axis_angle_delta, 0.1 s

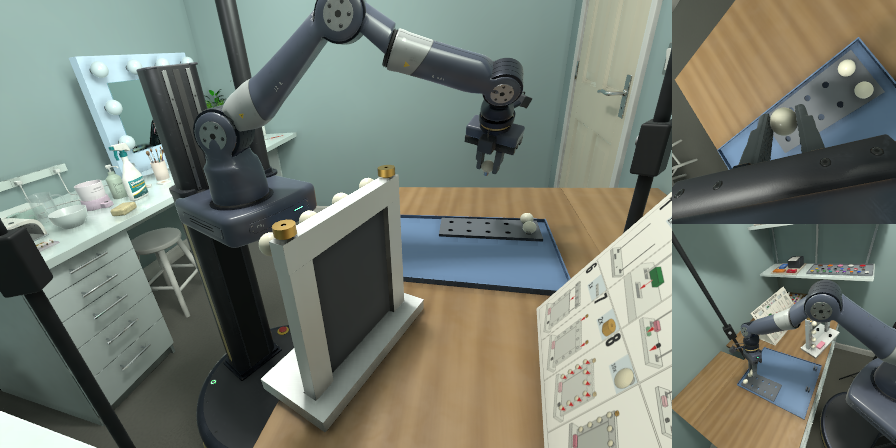R 522 419 179, -23 40 -89, 97 6 -23, 28. Base. Camera 843 -413 454, -66 62 -43, 72 68 -12

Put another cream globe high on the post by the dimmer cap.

position: -1.2 -2.5 1.9; rotation: 0.11 0.61 -0.78 9.7; gripper: 0.0
base: 0.0 0.0 0.0
